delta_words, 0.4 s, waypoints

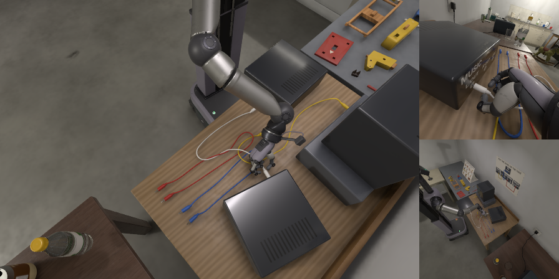R 169 755 211, 24 82 -51, -90 0 -43, 11, tips 14 23 91, 14 56 92, 5 36 63, -9 34 56. Base. Camera 1560, -1 92 40, 100 2 0

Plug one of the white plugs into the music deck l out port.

R right 5 down 2 near 6 tipnear 1 cw 4 close 6t500504500i501495500m500500500r500500500 B500500500
